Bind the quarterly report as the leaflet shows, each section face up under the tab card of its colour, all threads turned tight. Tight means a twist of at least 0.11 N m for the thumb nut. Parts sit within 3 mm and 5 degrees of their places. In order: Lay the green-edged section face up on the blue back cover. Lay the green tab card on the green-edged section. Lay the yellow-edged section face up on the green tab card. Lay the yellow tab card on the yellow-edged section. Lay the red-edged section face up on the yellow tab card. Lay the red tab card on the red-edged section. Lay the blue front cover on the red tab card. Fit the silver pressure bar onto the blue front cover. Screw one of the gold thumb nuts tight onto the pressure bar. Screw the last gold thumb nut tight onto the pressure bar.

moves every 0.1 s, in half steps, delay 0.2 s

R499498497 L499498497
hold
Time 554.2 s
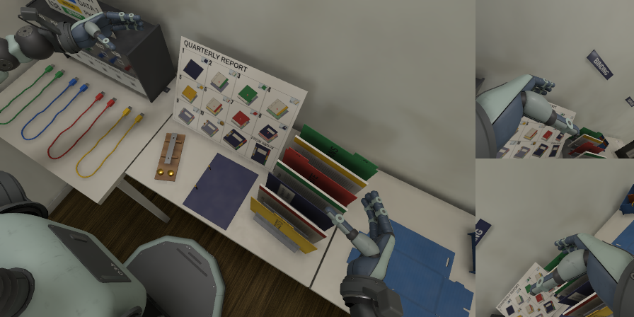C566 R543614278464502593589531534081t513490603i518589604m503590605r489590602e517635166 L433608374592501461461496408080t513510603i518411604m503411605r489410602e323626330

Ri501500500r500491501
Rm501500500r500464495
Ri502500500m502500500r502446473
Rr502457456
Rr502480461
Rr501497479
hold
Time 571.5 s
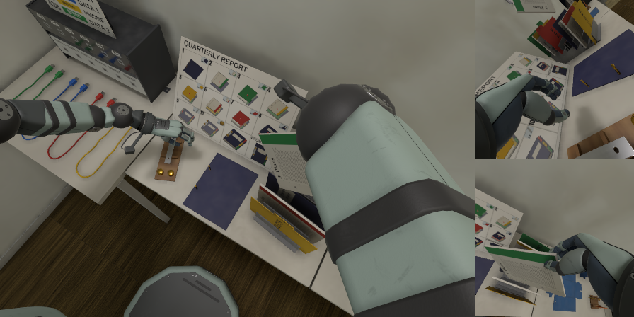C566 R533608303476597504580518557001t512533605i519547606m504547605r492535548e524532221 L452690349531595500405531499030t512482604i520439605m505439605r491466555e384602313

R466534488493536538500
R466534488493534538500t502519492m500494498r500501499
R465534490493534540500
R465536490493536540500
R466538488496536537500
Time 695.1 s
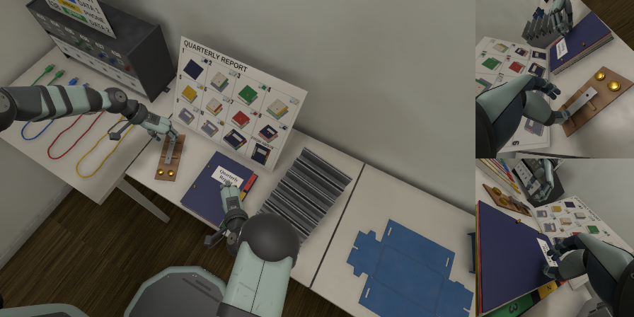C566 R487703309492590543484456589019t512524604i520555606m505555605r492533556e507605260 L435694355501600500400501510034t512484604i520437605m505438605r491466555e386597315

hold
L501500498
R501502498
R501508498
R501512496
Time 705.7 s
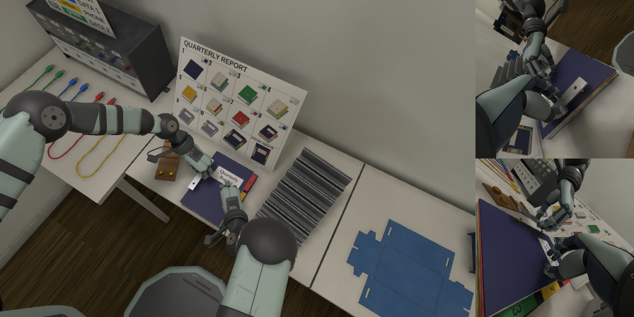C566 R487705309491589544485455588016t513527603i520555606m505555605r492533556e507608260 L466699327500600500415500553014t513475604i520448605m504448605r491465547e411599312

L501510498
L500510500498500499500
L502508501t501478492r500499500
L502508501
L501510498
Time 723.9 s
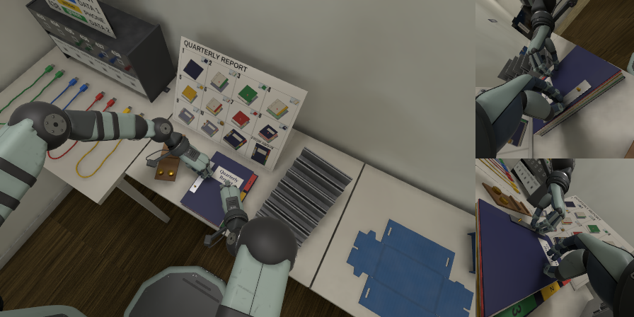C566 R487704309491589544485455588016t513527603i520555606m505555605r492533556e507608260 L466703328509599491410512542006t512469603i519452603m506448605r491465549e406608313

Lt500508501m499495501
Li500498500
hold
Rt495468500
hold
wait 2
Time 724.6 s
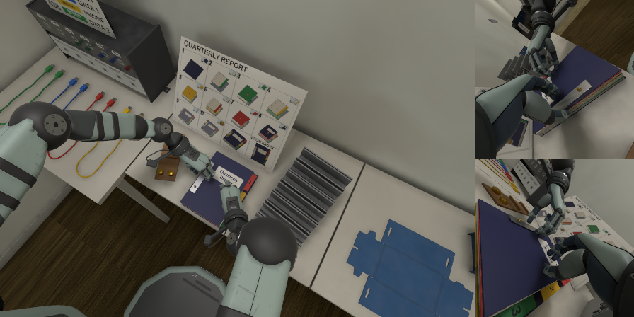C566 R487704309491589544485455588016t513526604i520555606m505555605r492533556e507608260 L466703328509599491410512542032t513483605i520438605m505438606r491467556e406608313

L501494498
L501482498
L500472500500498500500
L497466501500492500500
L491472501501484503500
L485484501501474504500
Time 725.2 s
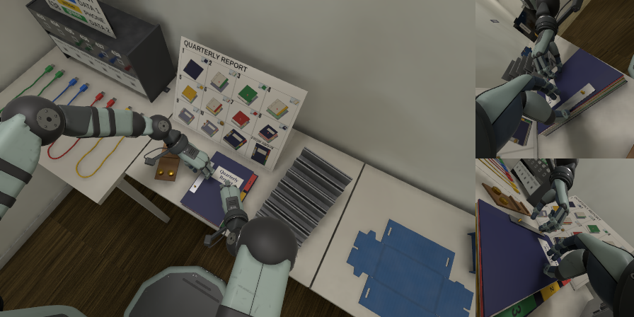C566 R487704309491589544485455588016t513526603i520555606m505555605r492533556e507608260 L466699328509599491409512540032t513483605i520438605m505438606r491467556e405604314

Rt496468500 L480496502501468504500
L480500502501466504500
L480500502501466504500
L480498502501466504500
L480500502501464504500e470490502
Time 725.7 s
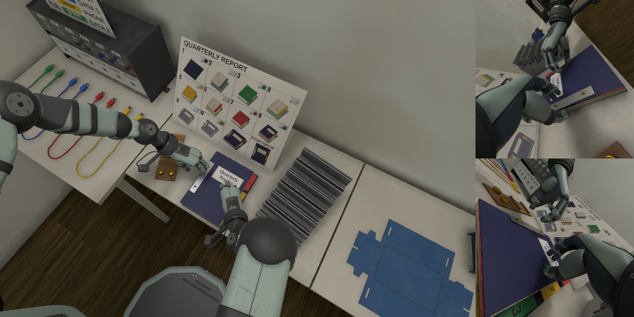C566 R487704309491589544485455588016t513526603i520555606m505555605r492533556e507608260 L461696329508599494402509517032t513483605i520438605m505438606r491467556e399595315

L480500502501464504500
Rt496469501 L478500501501466504500
L480500504501466504500
Rt496470501 L482500504501466504500
L482498502503466505500
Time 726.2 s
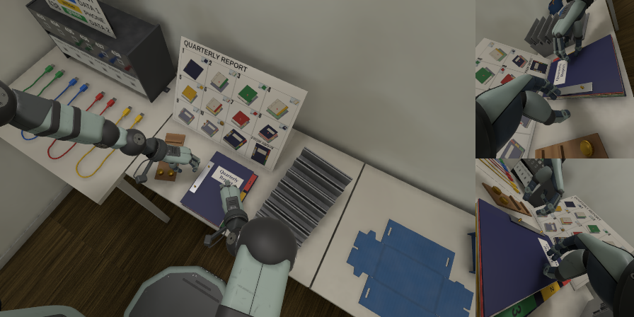C566 R487704309491589544485455588016t513526603i520555606m505555605r492533556e507608260 L454696330506600497402505480032t513483605i520438605m505438606r491467556e391592315

L480498502503466505500
L480500504501464504500
Rt496470501 L480500504501464504500
L480500502501466504500
L478504503501470504500
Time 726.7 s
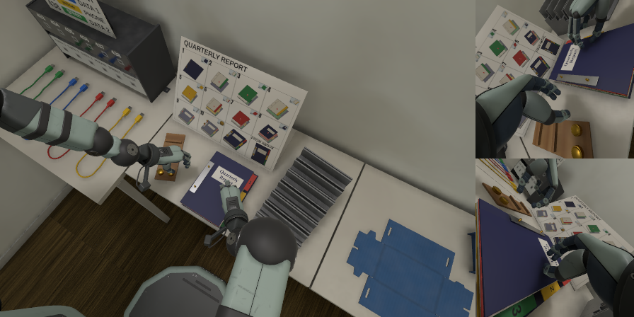C566 R487705309491589544485455588016t513526603i520555606m505555605r492533556e507608260 L448696331503600499414502449032t513483605i520438605m505438606r491467556e388589315

L473510504501476504500
L471514505499486502500
L473516504
L482512502
L493504502
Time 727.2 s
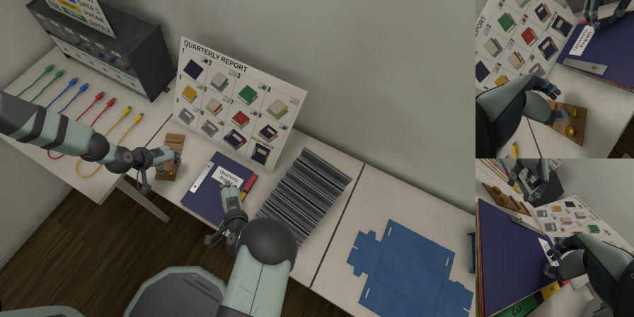C566 R487705309491589544485455588016t513527603i520555606m505555605r492533556e507608260 L440698332500600499427500431032t513483605i520438605m505438606r491467556e385589314

L500500500
hold
hold
hold
L501508498t500498500i500502500m500501500
L499518497501498503500
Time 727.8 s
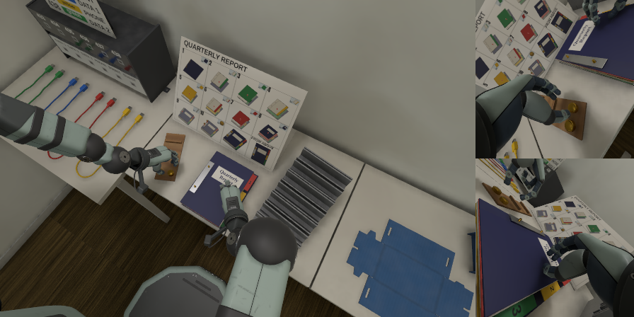C566 R487705309491589544485455588016t513526603i520555606m505555605r492533556e507608260 L439699332500600499427500431032t513483605i520438605m505438606r491467556e384591314

L499526497i500501500m500501500
L498530499
L499530497
L501524498
L503516499e500520500
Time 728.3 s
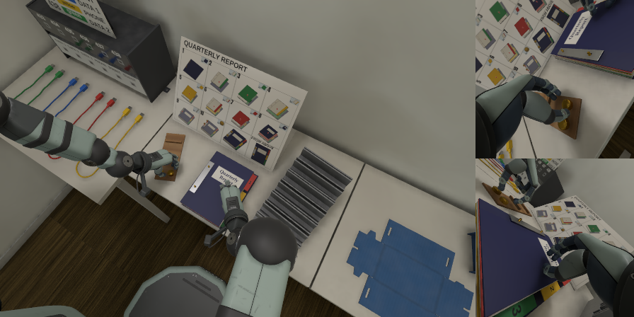C566 R487705309491589544485455588016t513527603i520555606m505555605r492533556e507608260 L438706332499600500428499431029t513481605i520440605m505439606r491467556e386595315

L502510501
hold
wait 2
Lt500496500i500504500m500504500
Lt500494500i500505500m500505500
Li500505500m500506500
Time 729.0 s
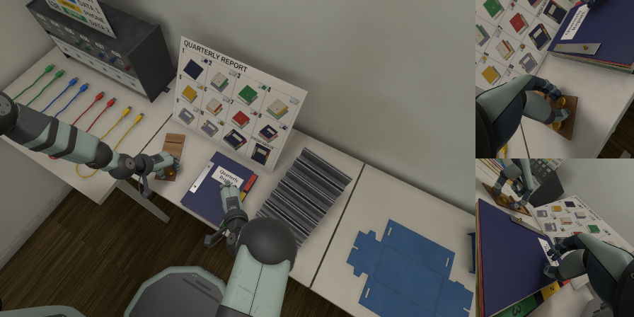C566 R487705309491589544485455588016t513527603i520555606m505555605r492533556e507608260 L438709332499600500428500431029t513481605i520440605m505439606r491467556e386599315

Lt500495500i500505500m500506500
Lt500495500i500505500m500506500
Rt496471501 Lt499500500i500501500m500506500
Lt500495498i500502499m500502498
Lt501488496i499504498m500503497r500500498
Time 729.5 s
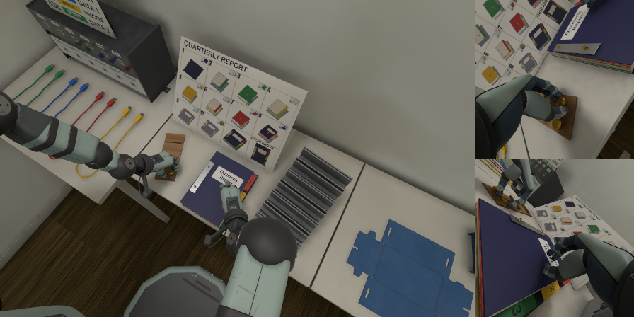C566 R487705309491589544485455588016t513527603i520555606m505555605r492533556e507608260 L438709332499600500428500431017t513476605i520446606m505447606r491467556e386599315

Rt496471502 Lt501484495i499506498m500504497
R501522492 Lt501488497i499505499r500500497
Rt496472502 Li499506498
Lr500500498
Li499507498r500500498
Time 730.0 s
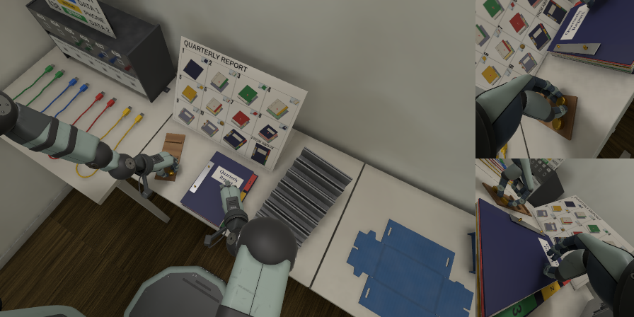C566 R487705309491589544485455588016t513526603i520555606m505555605r492533556e507608260 L438709332499600500428499431015t513474604i520446605m505447605r491467554e386599315

Rt497472502 Lt501488496m500506498r500500498
Rt497472502 L503494499r500500498
R503522492t497473502 L503482499r500499498
L504466499r500499498
L510454501t501487496i499507498r500499498
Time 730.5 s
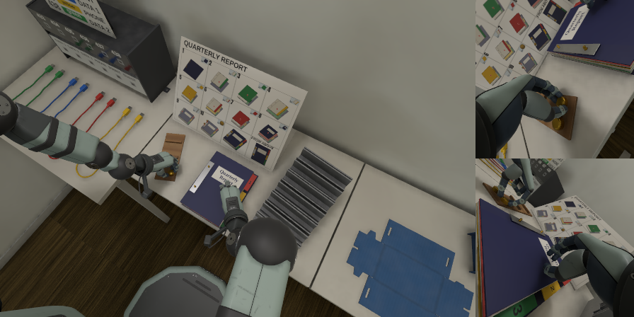C566 R486705309491589544485455588015t513527603i520555606m505555605r492533556e507608260 L438708332499600500428499431015t513474604i520446605m505447605r491467550e386598315

L525454500
Rt498473503 L546462503r500499499
L568476504m500507497r500499499
Rt498474503 L589486507t501486496i499508498r500499499
L599494508r500499499
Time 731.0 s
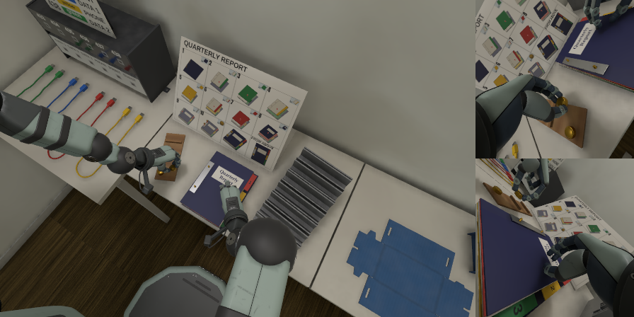C566 R487705309491589544485455588015t513528602i520555606m505555605r492533556e507608260 L443698333500600500428500431014t513474604i520446605m505447605r491465548e388590315

L601496507
L585500506e558520490
Rt498472502 L552506503
Rt497472502 L525508502
hold
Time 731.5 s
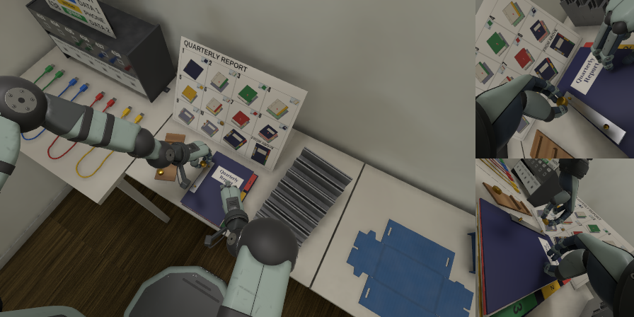C566 R487705309491589544485455588014t514528603i520555606m505555605r492533556e507608260 L468696335499600500428499431014t513474604i520447605m505447605r491464547e407592313

Rt497472502
hold
hold
Rt497471502
hold
Lt502485495
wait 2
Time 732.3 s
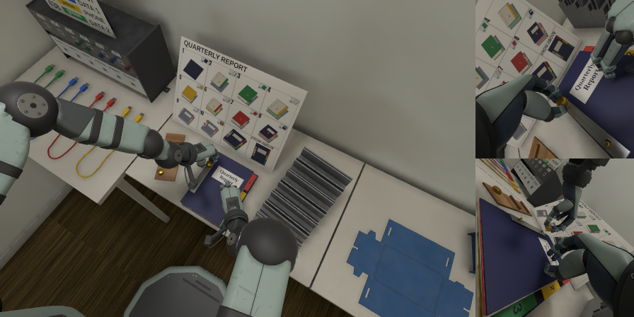C566 R487705309491589544485455588014t513528603i520555606m505555605r492533556e507608260 L471697335499600500428500431014t513474604i520447605m505447605r491464547e409594313

hold
Rt497470502
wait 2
L502502501
L499502502
Rt497470501 L499504502500498500500
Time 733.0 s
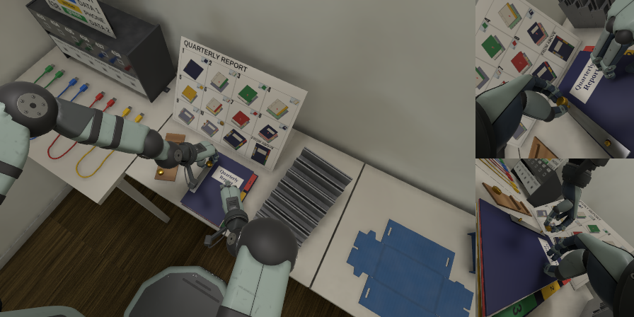C566 R487705309491589544485455588015t513528603i520555606m505555605r492533556e507608260 L471697335499600500428500431014t513474604i520447605m505447605r491464547e409594313

L497506501
R501522492t497469501 L497508501500498500500
L497510503500496500500
L497510501
L498508499
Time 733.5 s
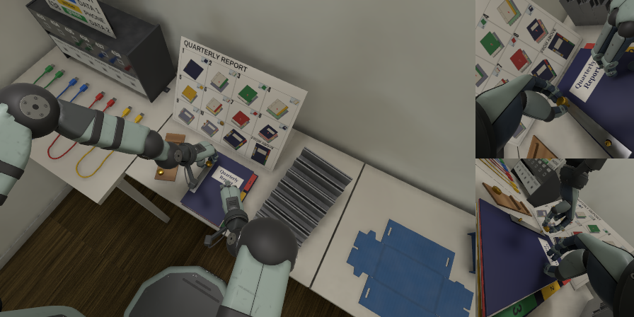C566 R487705309491589544485455588015t513527603i520555606m505555605r492533556e507608260 L471699336500600500429500430014t513474604i520447605m505447605r491464547e409595313

L498508499
L500508500
L500508500
L500510500
Rt498469501 L502500501
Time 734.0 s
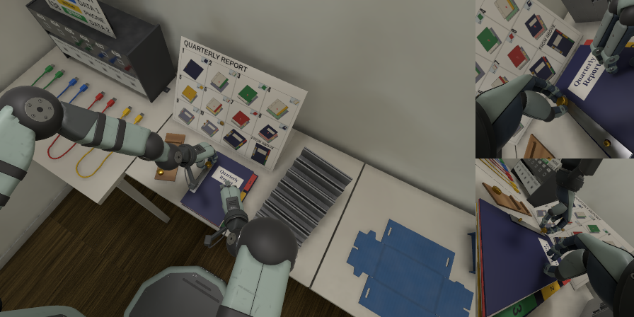C566 R487705309491589544485455588015t513527603i520555606m505555605r492533556e507608260 L470701336500600500430500429014t513474604i520447605m505447605r491464547e410597313

L501498498500500500500
hold
Rt498469501
hold
hold
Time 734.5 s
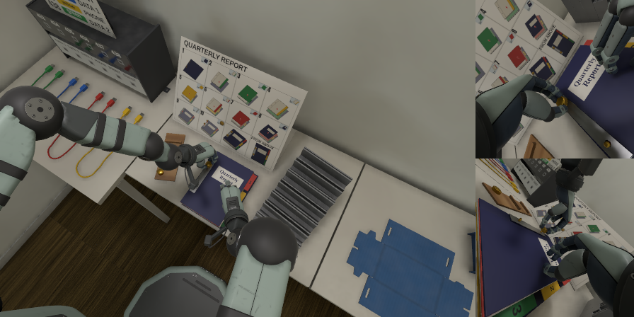C566 R487705309491589544485455588015t513527603i520555606m505555605r492533556e507608260 L470701336500600500430500429014t514474604i520447605m505447605r491464547e410597313

hold
L500502500
L500504500
Rt497470502
L501504498
L501506498i498508497
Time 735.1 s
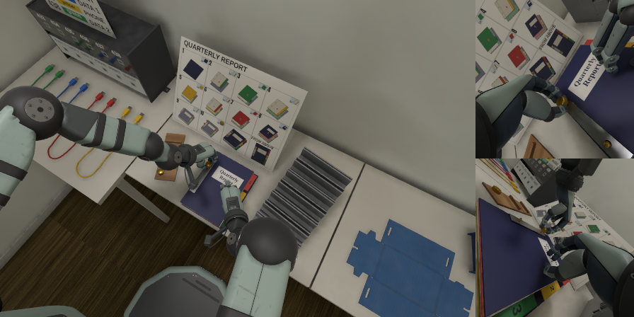C566 R487705309492589544485455588016t513527603i520555606m505555605r492533556e507608260 L470701336500600500430500429014t514474604i521447605m505447605r491464547e410597313

hold
hold
hold
hold
L498506499
hold
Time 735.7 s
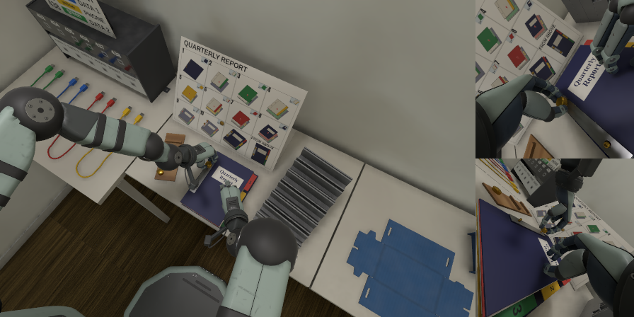C566 R487705309491589544485455588015t513527603i520555606m505555605r492533556e507608260 L470701336500600500430500429014t514474604i520447605m505447605r491464547e410597313

L501506498
Rt498469501 L501502498
L499502497
hold
L498500499
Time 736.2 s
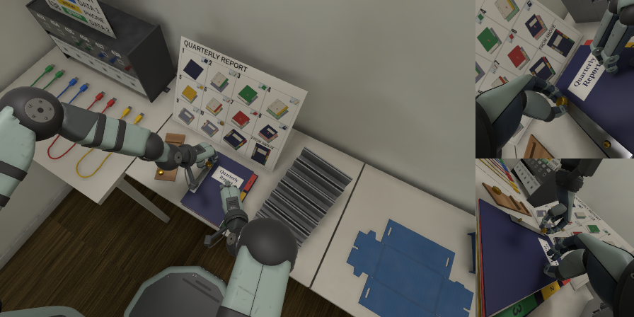C566 R487704309491589544485455588015t513527603i520555606m505555605r492533556e507608260 L470701336500600500430500429014t514474604i520447605m505447605r491464547e410597313

Rt497468501
L500500500t500486496m499506498
L503498503t500490497i499506498m500505498
Rt497468500 L505500504
L504504501
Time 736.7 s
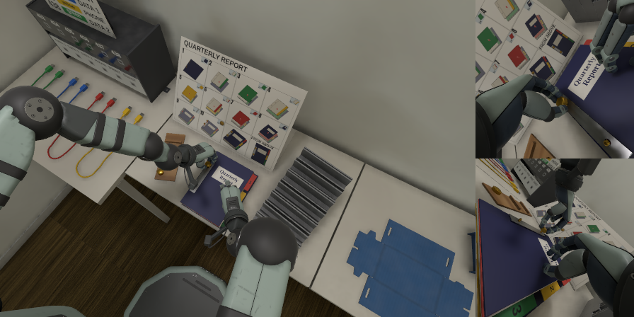C566 R487704309491589544485455588015t513527603i520555606m505555605r492533556e507608260 L470701336500600500430500429014t513474604i520447605m505447605r491464547e409597313

hold
L501506498t501488497
L501506496t501486496m499506498
Rt498470502 L502504494t502485495i499507498
L502500494m499507497
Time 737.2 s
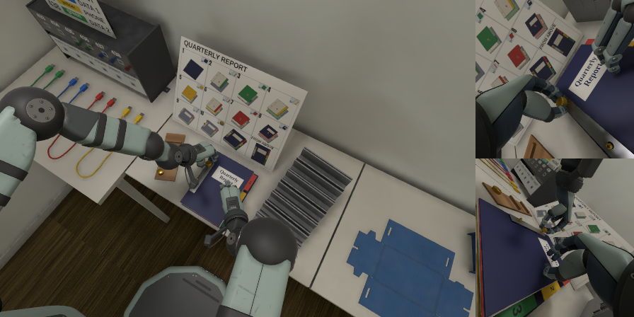C566 R487705309492589544485455588016t513526602i520555606m505555605r492533556e507608260 L471701337500600500430500429014t513475604i520448605m506447605r491464547e410597313

Rt498471502 L501502496
R501524490
L501504498t502487496m500506498
Rt498471501 L501506498t502486496m500507498
R501522492
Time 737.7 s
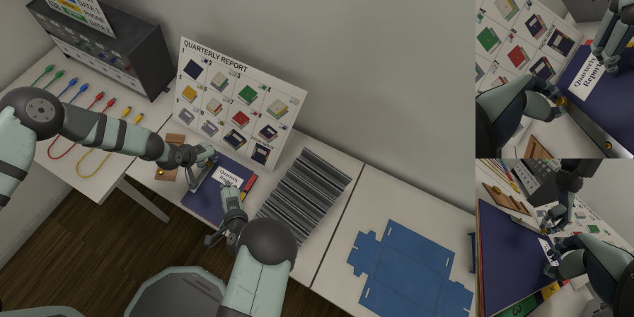C566 R487705309491589544485455588016t513527603i520555606m505555605r492533556e507608260 L471701336500600500430500429014t513474604i520447605m504447605r491464547e410597313

L503504497
L502502494
L499502496
L499504497
L499506497
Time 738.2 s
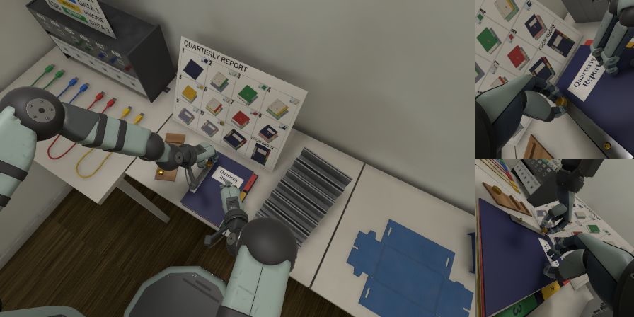C566 R487705309492589544485455588016t513527602i520555606m505555605r492533556e507608260 L471701336500600500430500429014t512474604i520447605m504447605r491464547e410597312

hold
hold
Rt498472502 L498504493
hold
L497502495
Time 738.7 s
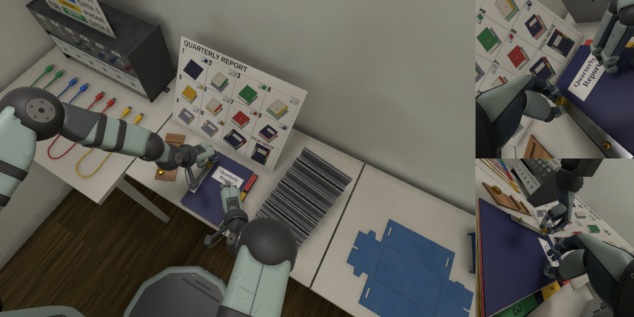C566 R487705309492589544485455588016t513527602i520555606m505555605r492533556e507608260 L471701336500600500430501429013t512474604i520447605m504447605r491464547e410597313

L497496501
L502496501
Rt498471502 L503500499
L503504499
L500506500
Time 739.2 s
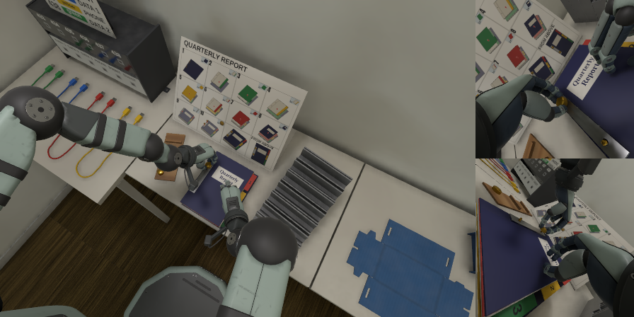C566 R487705309491589544485455588015t513527602i520555606m505555605r492533556e507608260 L470701336500600500430500429013t513474604i520447605m504448606r491464547e410597313

L500506500
L502506501
Rt497471502 L500506500
L500506500
R501522492t498472502 L500508500502500501500
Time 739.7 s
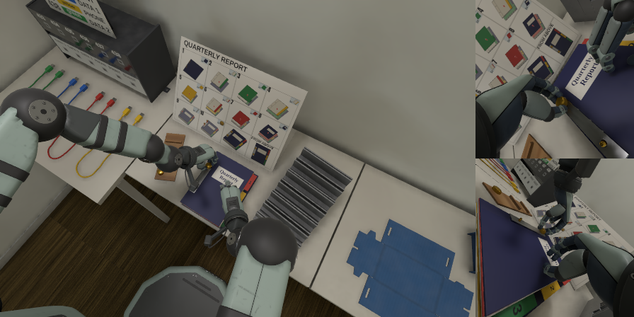C566 R487705309492589544485455588015t513527603i520555606m505555605r492533556e507608260 L470702336500600500430500429013t513474604i520447605m504448605r491464547e410598312

hold
L500506500
L500504500
Rt498473503 L499504497
L502500501
hold
Rt498472502
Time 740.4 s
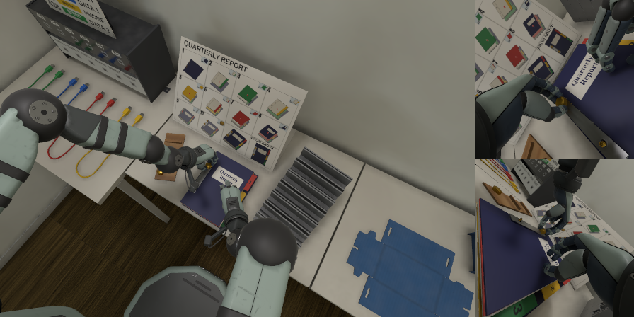C566 R487705309491589544485455588014t513528603i520555606m505555605r492533556e507608260 L470702335500600501430501429013t513474604i520447605m504448605r491464547e410598312

hold
Rt498471502
Rt498471501 Lt501489497i499506499m501505498
Rt498470501 Lt500496499i500502499m500502499
Lt500501500i500499500m500499500
Rt498470502 L500502500
Rt498470502 Li500499500m500499500
Lt500500499i500499500m500499500
Lt500502500i500497500m500497500
R501524492t497470501 Lm500497500
L504500501t500502500
R501522492 L521502507m500498500r500501503
